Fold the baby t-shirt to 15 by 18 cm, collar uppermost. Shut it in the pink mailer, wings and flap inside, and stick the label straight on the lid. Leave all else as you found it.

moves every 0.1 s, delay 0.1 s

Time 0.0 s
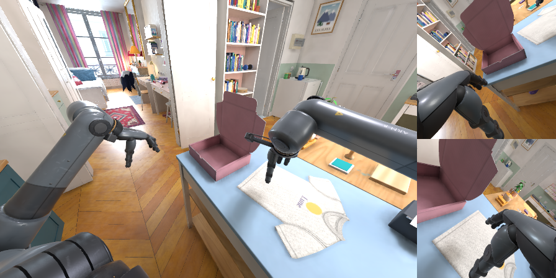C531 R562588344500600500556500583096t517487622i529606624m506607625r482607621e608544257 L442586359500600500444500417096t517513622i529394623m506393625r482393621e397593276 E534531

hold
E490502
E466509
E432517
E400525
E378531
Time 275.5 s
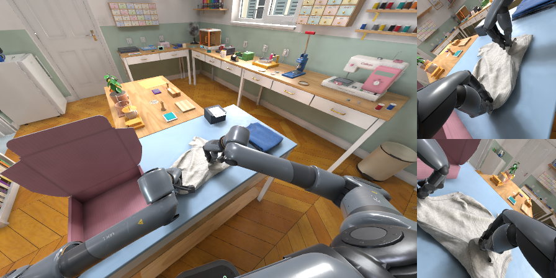C543 R509633354500600499425501566000t516538625i524551625m506551626r487548621e604594293 L474636320500600495505495400000t516462624i524449625m506449626r487452621e405610245 E486543

R504497509498501497500 L493492499500498500500
R503497509498501497500 L493494499500498500500
R502499508497502497500 L492496500500498500500
R500500508497502496500 L493498502498498500500
R499502508496501496500 L494500504497498500500
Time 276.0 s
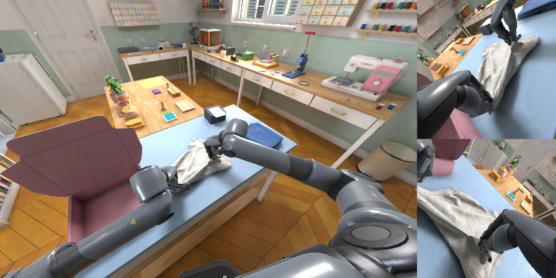C543 R511632359505600495427507568000t516538625i524551625m506551626r487548621e602592297 L471632320501600495509495401000t516462624i524449625m506449626r487452621e403609244 E486543

R498504508496500496500 L494502505496498500500
R497506507497500496500 L494505506495498500500
R497507506497501496500 L495507506495498499500
R496508506497501496500 L495508506495499499500
R496509505497500497500 L496510506496499500500
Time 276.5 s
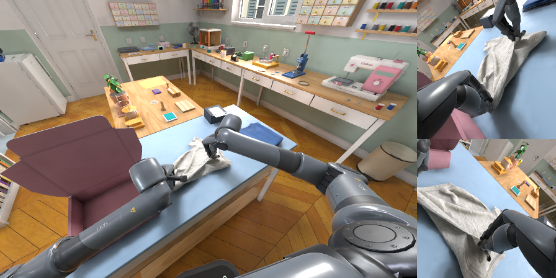C543 R510635362512599488429517568000t516538625i524551625m506551626r487548621e596592302 L467634322502599487513487402000t516462624i524449625m506449626r487452621e404609246 E486543

R496510504497500497500 L497511506497499500500e500499505
R496510504498501497500 L498510505497499500500e500499504
R496508503498501498500 L498509505497499500500e501500503
R498504502499500499500 L499505503
hold
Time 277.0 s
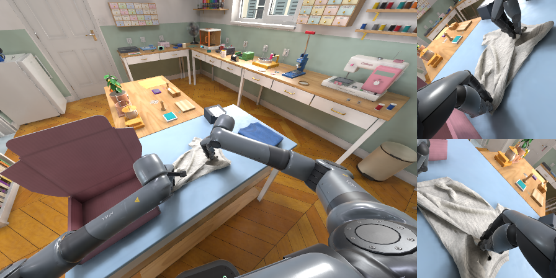C543 R508639365517597483431524568000t516538625i524551625m506551626r487548621e590593306 L466639325502598481515480403000t516462624i524449625m506449626r487452621e405608248 E486543

hold
hold
R500502499503500503500 L500503500503500500500
R500505499506500506500 L500506501505500500500
R501505499507500507500 L501506500506500501500
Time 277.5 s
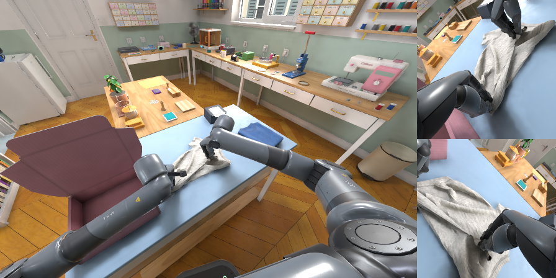C543 R508640365516597484430523568000t516538625i524551625m506551626r487548621e591593305 L466640325503598482515482403000t516462624i524449625m506449626r487452621e405608248 E486543

R501504499506500507500 L501505500507500501500
R501503500504500504500
L500502500
hold
hold
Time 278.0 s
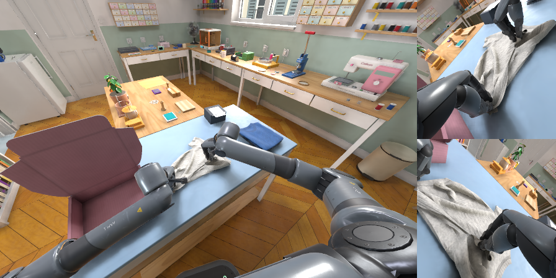C543 R508642365508599493428510569000t516538625i524551625m506551626r487548621e595596300 L466642326502599490514490402000t516462624i524449625m506449626r487452621e404609245 E486543

hold
Rt503519493i499492497m500496497r500504501 Lt503479491i499510495m500505496r500496501
Rt501504497i500504500m500505498r499508500 Lt502495497i500497499m500495498r499491500
Rt501494498i501512501m500511498r499514501 Lt501507499i501488500m500488499r499486501
Rt501492498i501513499m500512499r499509499 Lt501509500i501487500m500488499r499491500
Rt501491499i501513498m500509500r499508500 Lt501511501i501489500r499492500
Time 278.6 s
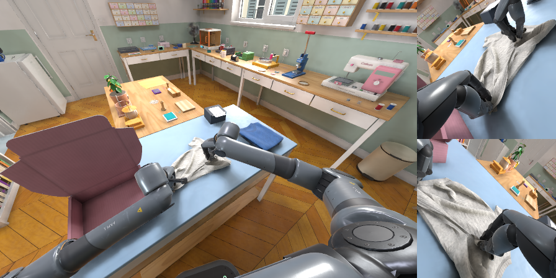C543 R508642365508599493429510569001t516538624i524554626m506556624r487555621e595596300 L466642326502599490514490402000t516461623i524445625m506444624r487444621e404609244 E486543

Rt500495500i501506498m500504500 Lt500505501i500496500m500497500
Rt500499500i500501500m500501500 Lt500501500
Rt500501500i500501500r500499500 Li500501500
Rt500507499i500498500m500498500r500497500 Li500501500
R499500500500500501500t501512497i500496499m500497499
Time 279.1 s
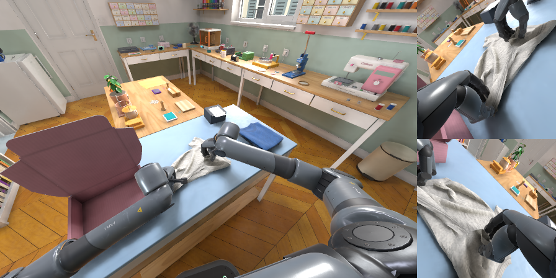C543 R508642365508599493429510569018t517530623i525565624m506564624r486562621e595596300 L466643326502599490514490402018t517470623i525436625m506436624r486436621e404609244 E486543

R498500503501500501500t501516495i499492498m500496498 L498499503501499501500
R496500506501500502500t501511497i500494499r500499500 L496499507502498501500
R494500509502500502500t500502500i500498500m500498500r500499500 L495500510503498500500
R493500512503500503500t500497502i500501501m500500501r500498500 L495501511504498500500
R493500512503500503500t500496502m500500501r500498500 L494500511504498501500
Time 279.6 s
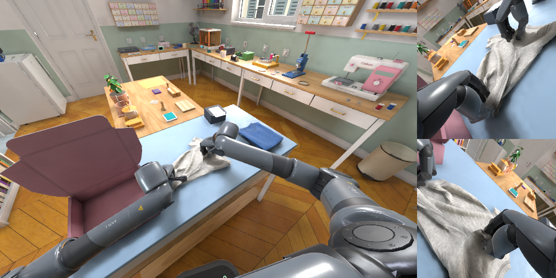C543 R506642368505600495428507569000t518543620i525560623m506560623r486560621e594596301 L464642329501600493517493402017t517470623i525436625m506436624r486436621e404609245 E486543

R493500511503500503500t500496502r500498500 L494500511504498501500
R494500510503500502500t500496501i500501500r500498500 L495500511504498501500
R496500508502500502500r500498500 L496500508503499500500
R497500504t499498501 L498500504
Rt499498501
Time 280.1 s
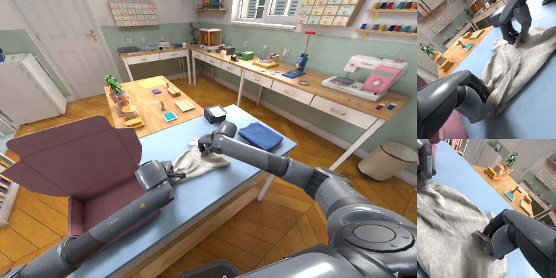C543 R502642373500600500428500569007t518538622i525561624m506560624r487557621e591598302 L462642335500600500520499402017t517470623i525436625m506436624r486436621e404609246 E486543

R500500500i500501501 L500500500
Rt500499500
Rm500500501
hold
R500496500t500499500r500501500 L500497500t500505500i500496500m500496500r500496500
R500489501t500495501i500503500m500504500r499506500 L500493500
R499483502t500490501i501506500m500507500r499510500 L500490501
R498482503t500490500i501506500m500508500r499510500 L500488502i500498500
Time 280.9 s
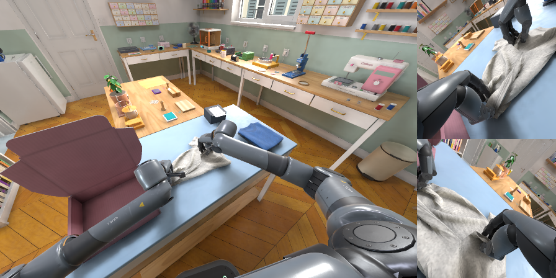C543 R502640374500600500428500569011t517535623i525563625m506561625r486558621e590597302 L462641335500600500520500402023t517473623i525434625m506433624r486433621e404609246 E486543

R497483505500501500500t500493500r499508500 L500486504r500499500
R496485508500502500500i500502500 L500485505500500501500
R494487512500503500500 L500486506500499502500
R491489516500503500500 L500488508500498502500e502494514
R489490520500503500500 L499488511499498502500
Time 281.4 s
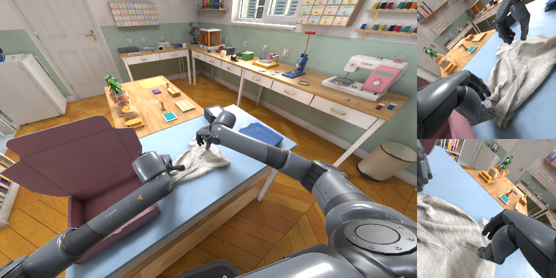C543 R500632378500600500430500571028t517525624i525569625m506569625r485569621e588594306 L462634337499600500520500402026t517475623i525432625m506432624r486432621e405607250 E486543

R487492523500503500500 L498489513499499503500
R486494525500503500500 L498491514499499503500
R486495525501503500500 L498493514500498503500
R487496524501502500500 L498494513500498502500
R488498521501502500500 L498496511
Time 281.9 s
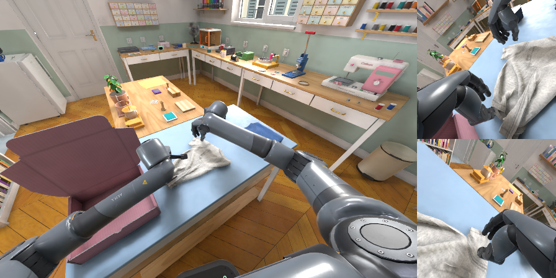C543 R493628390500600500434500575028t517525624i526569625m506569625r485569621e576591313 L460628344494600498524500403026t517475623i525432625m506432624r486432621e407604258 E486543

R491499515 L498497508500500501500
R496499507
R500499501500500500500 L500499501
L501499500
R500500500
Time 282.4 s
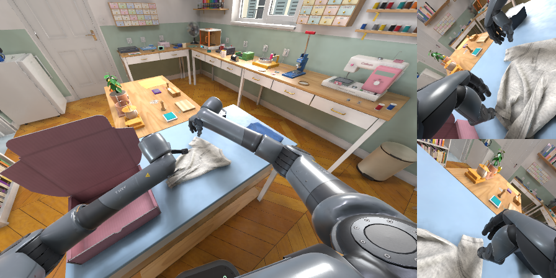C543 R490627397500600500436500576028t517525624i526569625m506569625r485569621e569589316 L460627348492600498524500403026t517475623i525432625m506432624r486432621e408603261 E486543

hold
R500500500
R500500501500501500500 L500500499500501500500t500499500i500501500r500501500
R499500503500504500500 L500501497500503500500
R497502504500506500500 L500502496500505499500
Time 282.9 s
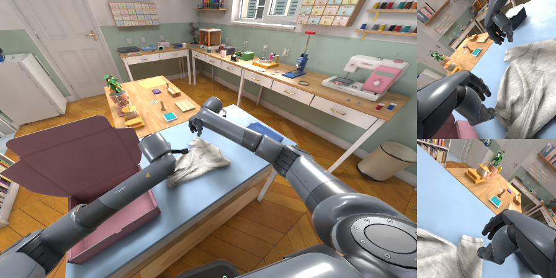C543 R490627397500600500436500577028t517525624i526569625m506569625r485569621e569589316 L460627348492600498524500403026t517475623i525432625m506432624r486432621e408603261 E486543

R496504505500508500500e495499501 L500504495500506499500
R496507505501509500500 L500506495500508498500
R497509505501510500500 L501508495500509498500
R497511505500511501500 L501509496501509499500
R497513505500511501500 L501512496501510498500
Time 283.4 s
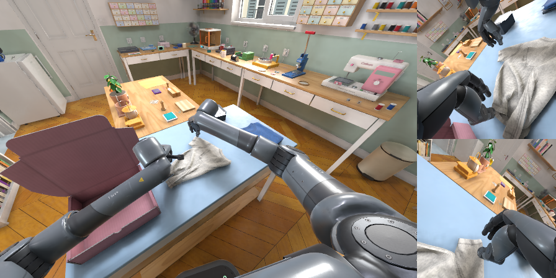C543 R488630400500600500448500586028t517525624i526569625m506569625r485569621e565589317 L460630345494600499511500401025t517474623i525433625m506432624r486433621e405603257 E486543

R498514504500510500500 L500513497500509498500
R498515502501510500500 L500513498500508498500
R499516501501508500500 L500514499500506499500
R500517501 L500515500
R500516501 L500516500
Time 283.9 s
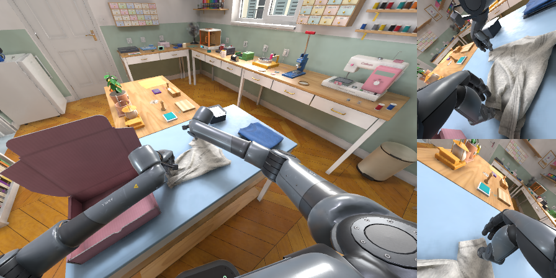C543 R487637401500600501464499593028t517525624i526569625m506569625r485569621e560593315 L461636344497600500496500400025t517474623i525433625m506432624r486433621e402604251 E486543

R500516500 L500514500e500501497
R499511500 L500510500
R500505500
hold
L500500500
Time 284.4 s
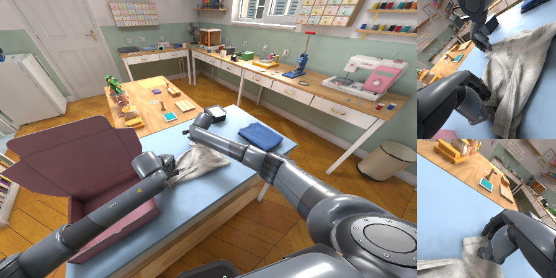C543 R487644402500600501466499594028t517525624i526569625m506569625r485569621e559595314 L460643344497600500495500400025t517474623i525433625m506432624r486433621e402605250 E486543

hold
Rt500506500i500495500m500495500r500495500 Lt500496500i500505500m500504500r500504500
Ri499494500 Lr500505500
R501502500t500506500m500495500r500495500 L501500499t500496500i500505500m500504500
Rt500505500i499494500m500495500r500495500 Lt500496500i499505500m500504500r500505500
Rt500505500i499494500m500495500r500495500 L500500500i499505500m500504500r500505500
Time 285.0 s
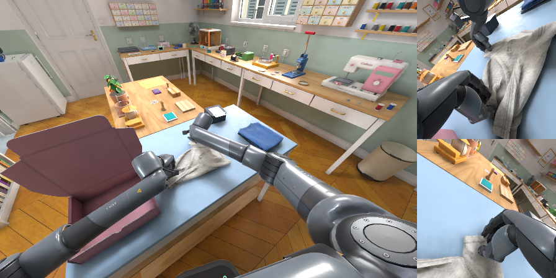C543 R487644402500600501466499594020t517529624i525564625m506565625r486565621e559595314 L460643344497600500495500400018t517471623i525437625m506435624r486436621e402605250 E486543

Rt500505500i499494500m500495500r500495500 Lt500497500i499506500m500504500r500505500
R500502501t500506500i499493500m500495500r500495500 Lt500496500i499506499m500505500r500505500
Rt500506500i499493500m500495500r500495500 Li499506499m500505500r500505500
Rt500507500i499493500m500495500r500495500 Lt500496500i499506500m500505500r500505500
Rt500507499i499493498m500494499r500495500 Lt500496500m500505500r500505500
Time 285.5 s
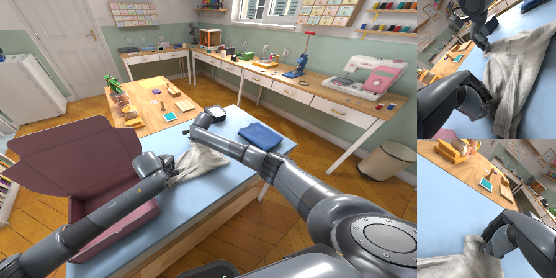C543 R487644402500600501466499594005t516535624i524555626m506557625r487557621e559595314 L461643344497600500495500400005t517465623i524445624m506442624r487444621e402605250 E486543

Rt501508499m500494500r500495500 Lt500496500i499506499m500505500r500505500
Rt501504499i500497499m500495500r500494500 Lt500495500m500505500r500505500
Rm500495500r500495500 Lt500494500m500505500
Rt502513497i499493498m500498499 Lt500493499i500503499m500505500
Rt502520493i499489496m500497497 Lt501489496i499508497m500503498
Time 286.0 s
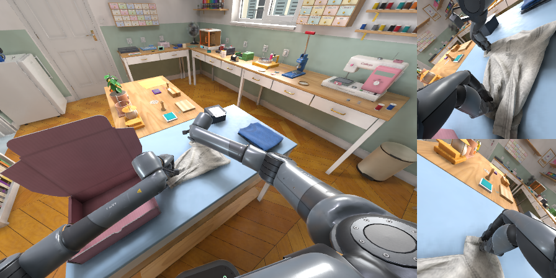C543 R487644402499600501466499594000t516536625i524551625m506551625r487550621e559595314 L461643344497600500495500400000t517463624i524448625m506449625r487451621e402605250 E486543

Rt503527490i499486494m500495496 Lt503478492i499515495m500506497
Ri499485494 Lt504470487i498520491m500508495
Rm500494497
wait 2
R501500500500499500500 L500496501500499501500
R501498500500498500500 L499491503500498501500
